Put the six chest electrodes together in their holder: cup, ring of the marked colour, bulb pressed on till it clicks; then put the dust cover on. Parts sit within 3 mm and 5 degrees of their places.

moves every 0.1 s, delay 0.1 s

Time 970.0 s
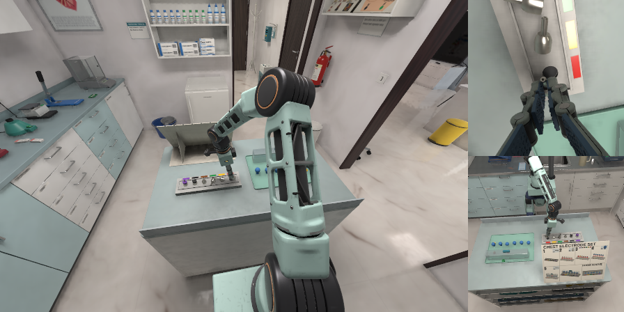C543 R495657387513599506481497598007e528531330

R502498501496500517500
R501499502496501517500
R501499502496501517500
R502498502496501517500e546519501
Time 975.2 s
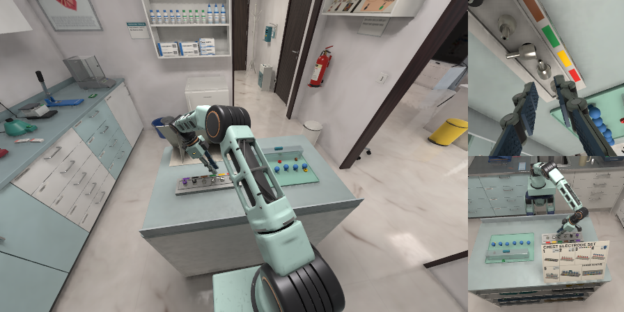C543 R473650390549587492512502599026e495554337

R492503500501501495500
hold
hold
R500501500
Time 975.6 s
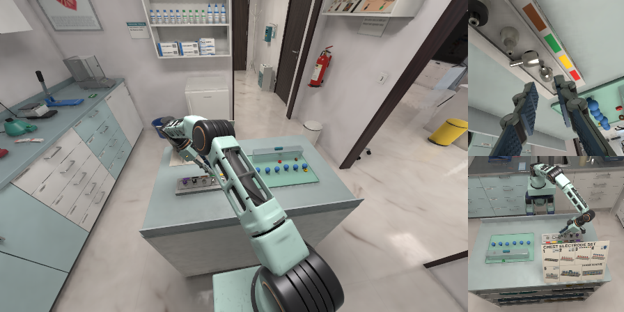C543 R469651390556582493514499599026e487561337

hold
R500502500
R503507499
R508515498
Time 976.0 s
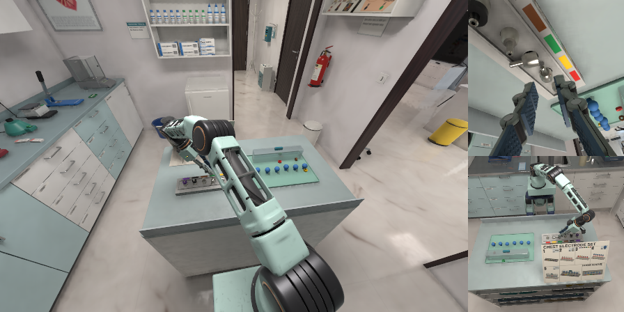C543 R469652390556583493513499599026e487562337

R513522498
R517525497
R514521498
R508513499
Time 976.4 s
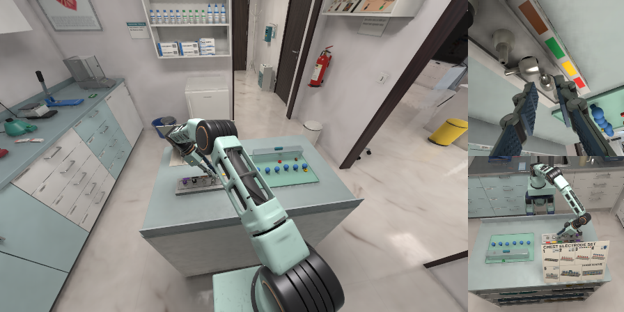C543 R474660389556582493514500599026e489562338

R503506499
hold
hold
R500500501500500500474
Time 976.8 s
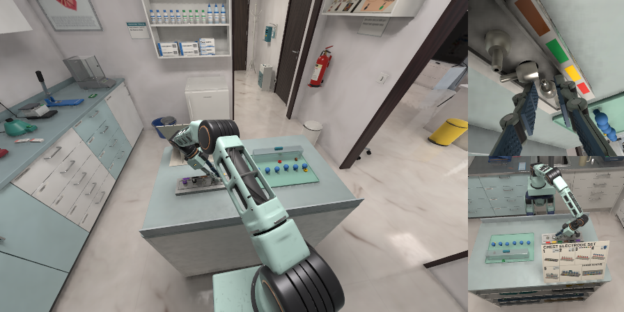C543 R476664388556583493513499599026e490563339

hold
hold
hold
hold
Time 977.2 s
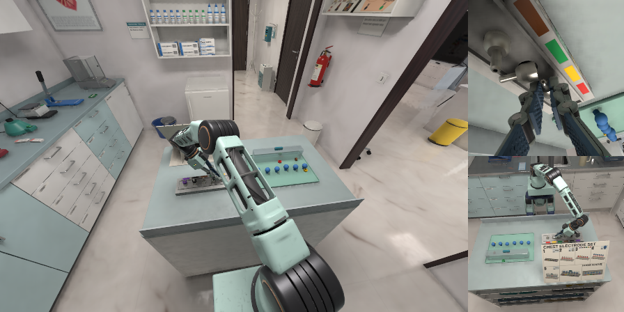C543 R476664388556583493513499599008e490563339

hold
hold
hold
R502491500
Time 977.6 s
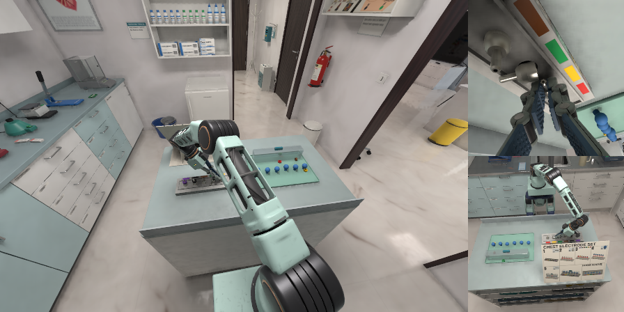C543 R476664388556583493513499599007e490563339

R503483499500500502500e511485499
R504485499501500509500
R505492499501500515500
R505496500501500518500
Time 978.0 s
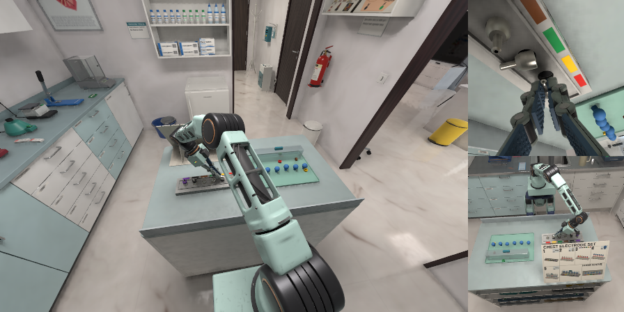C543 R478659388551586494513499599007e495556338

R504497500501500518500
R503498499502500518500
R503498499502500518500
R504498499502499517500
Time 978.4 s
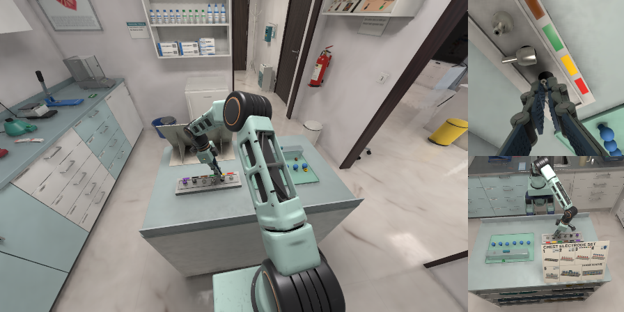C543 R479658388527596496513500599007e510543337

R504498500501499517500
R503498500501500518500
R503498500502500518500
R504498499502500518500
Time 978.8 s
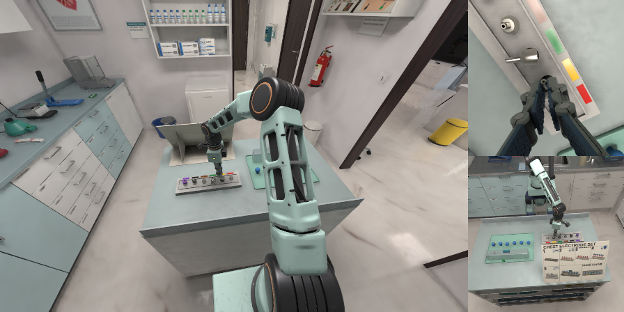C543 R481657388502600499512501599007e526536334

R504498499502500518500
R504498499502499518500
R504499499502499517500
R504499500502500518500
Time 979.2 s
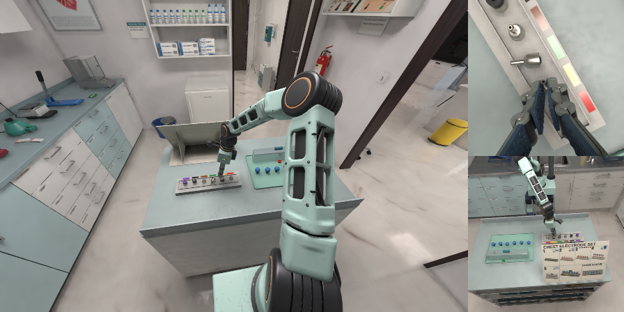C543 R482656388476597503511500599007e544535332

R504499500502500518500
R506502500502499514500
R505505499501499509500
R502505499500500505500
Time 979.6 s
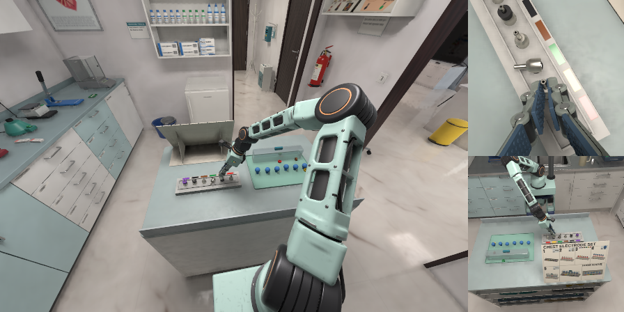C543 R484656388454589505510499599007e563541330

hold
R501500500
hold
hold
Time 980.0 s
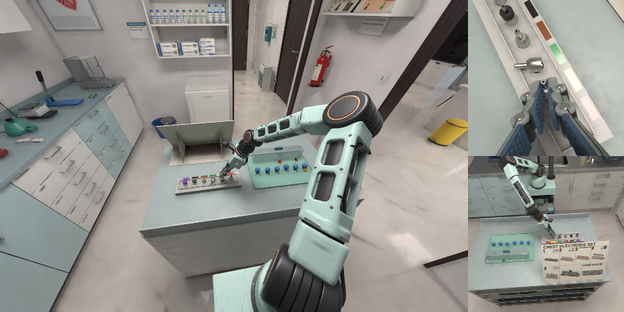C543 R485657387450586505510500599007e567544330

hold
R499503500500500498500
R499506500500500496500
R499507501
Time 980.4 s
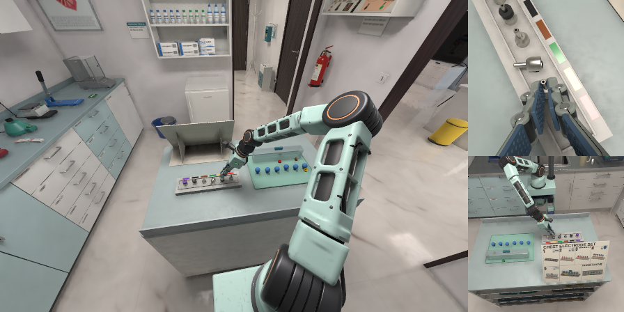C543 R485657387451587505510500599007e566544331

R500506500
R501504500500500501500
R501503499500500503500
R502504500501500507500
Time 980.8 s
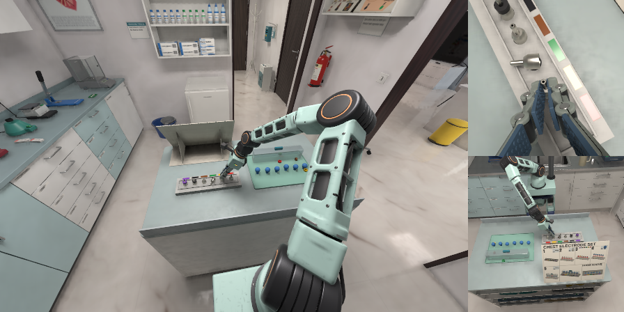C543 R485660388453588505510499599007e565544332

R503505500501500510500
R504505499501500511500
R503504499501500510500
R502503500501500506500
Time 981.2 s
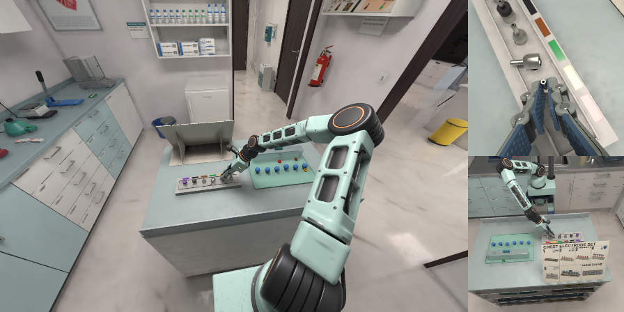C543 R486662387442581506510499599007e575553331

hold
hold
R500502500500500499515
R500502500500500500513
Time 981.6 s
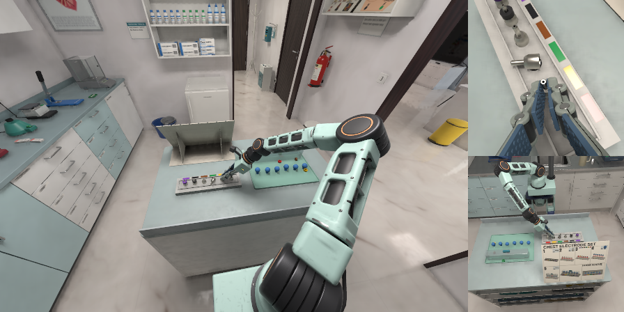C543 R487662388438578507510499599007e580557330

hold
hold
R500498500
R500490500
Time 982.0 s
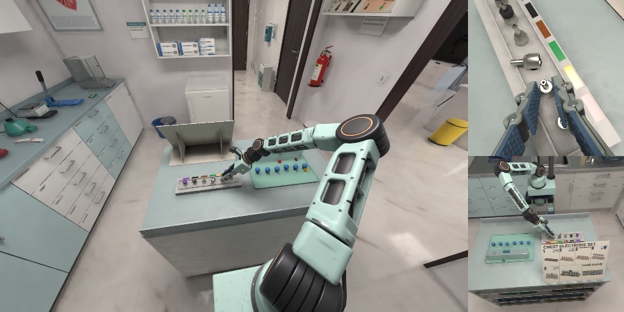C543 R487663387437578507510499599020e580558330

R499481499500500499500
R497478496504498497500
R494482493508496495495
R493488493511494493500
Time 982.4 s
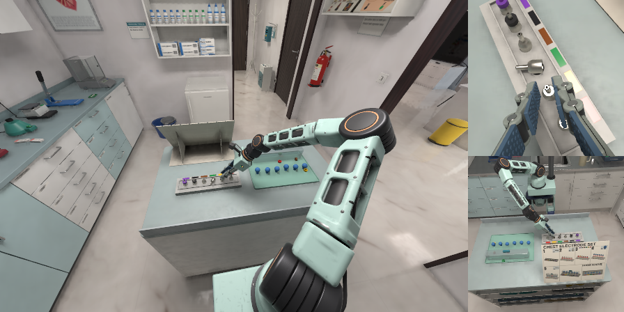C543 R486656387439579508509497600020e579551327

R493494494513493491500
R494498495514493490500
R494499494514492490500
R494500494513492489500
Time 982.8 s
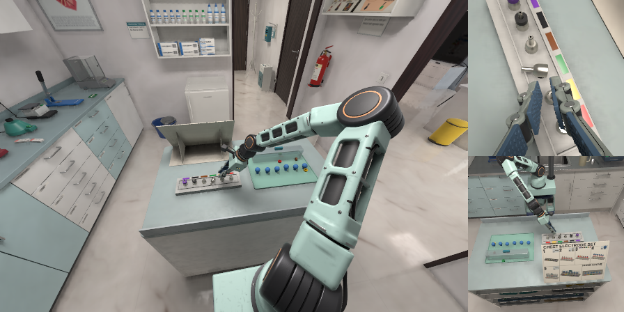C543 R484653384448583518498477597015e570538324

R495500494513493488500
R494500494513492488500
R494501494512492488500
R495501494511493488500
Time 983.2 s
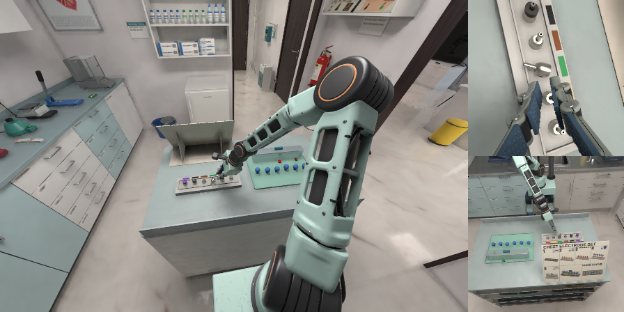C543 R481653381459586530481460590015e550525321

R495500494511493488500
R495500495510493488500
R495500495510493488500e443491480
R496500495510493488500e447495479
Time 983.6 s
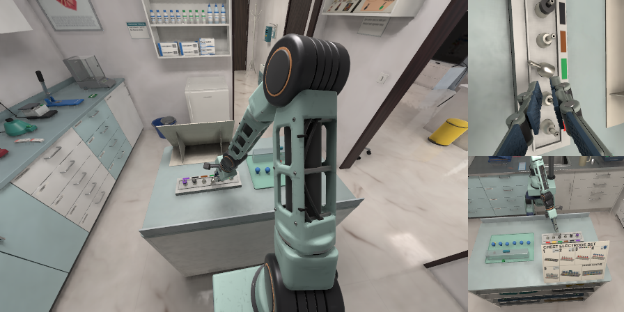C543 R479653379470586540464451579015e523517314

R496500495510493487500e448499477
R495501494510493486500e448503475
R495502495510494485500e447506473
R495502494509494485500e446510470
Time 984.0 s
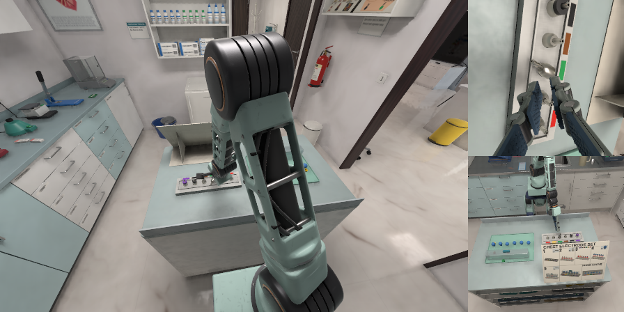C543 R477653376480584550447448566015e502516304

R495502494509493485500e444514465
R494502494509493485500
R494502494509493484500
R494502494509494483500
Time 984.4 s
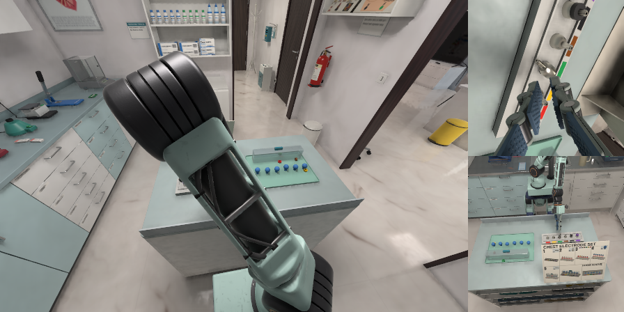C543 R474654374492580560430452553015e480521291

R494501494509494483500
R494501493508494484500
R495502494508494484500
R495502494507494483500
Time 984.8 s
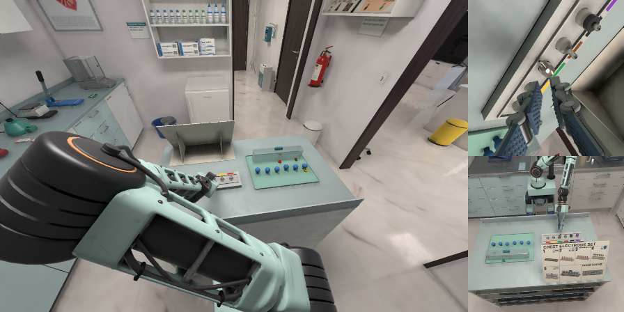C543 R472654371503572569415465540015e461534271

R494501494507495483500
R493501493507495483500
R493502493507495482500
R493503493506496484500
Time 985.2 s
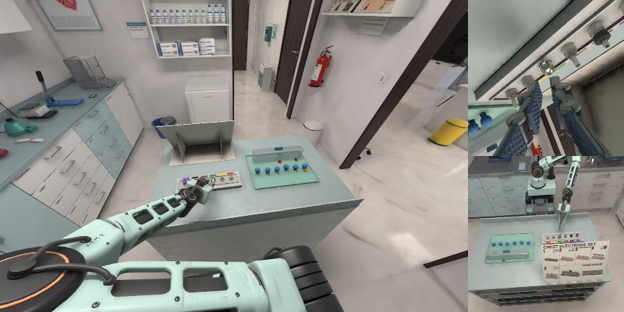C543 R469655368514562577406484530015e449554249

R493505492504498489500
R494505493503499494500
R497503497
R499501499500500499500
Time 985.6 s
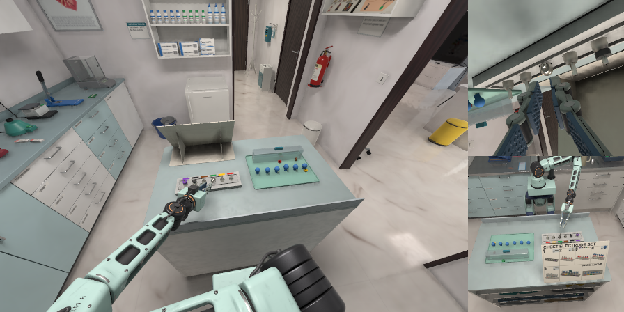C543 R466656365521554582403499526015e446573234

hold
hold
R502506506
R503513512
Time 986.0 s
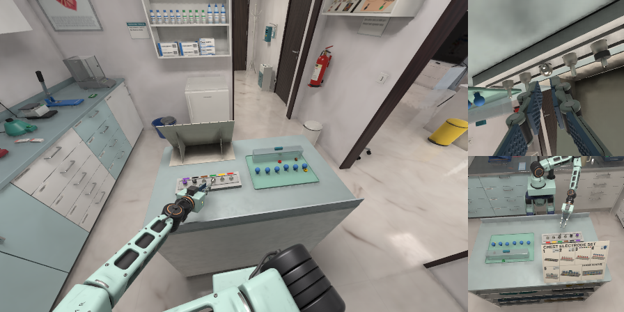C543 R466657365521554582403500526015e446574233

R505517520
R506518524
R506514520
R504509512
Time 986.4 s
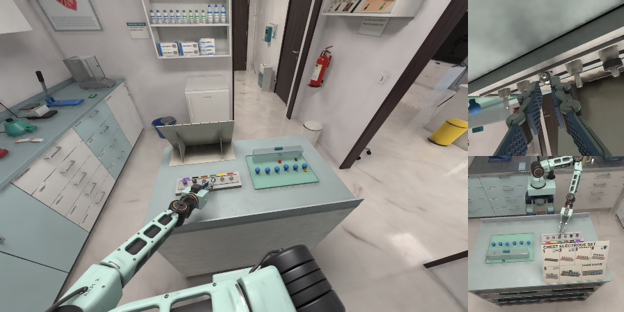C543 R468663373522553582403500526015e443579243

R502503505
hold
hold
R500500500500500500485
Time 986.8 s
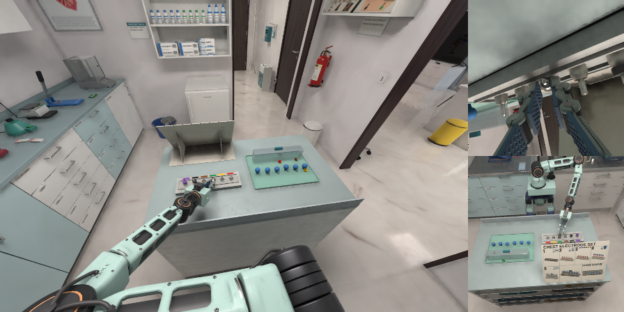C543 R469665376522554582403500526015e442580247

hold
hold
hold
hold
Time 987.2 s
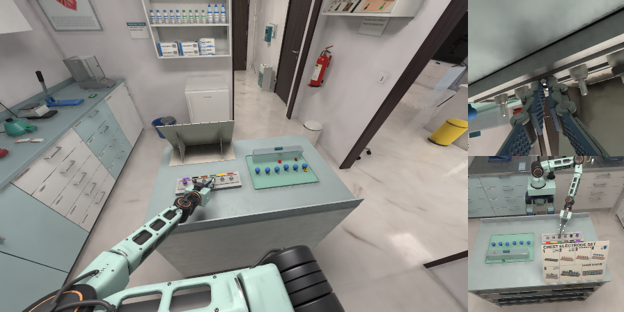C543 R469665376522554582403500526007e442580247

hold
hold
hold
R500491501
R501483503498500501500
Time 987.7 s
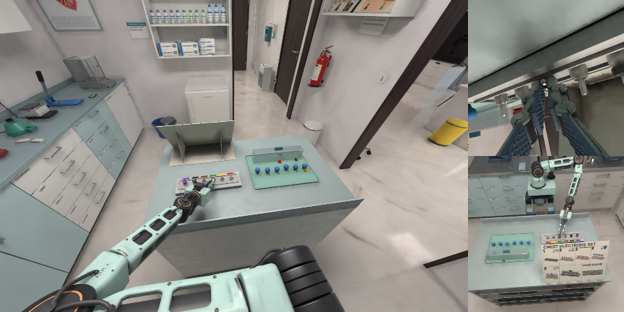C543 R469665376522554582403500526007e442580247

R502486504492501503500
R502493505486501505500
R501496505483501506500
R502497504482501506500
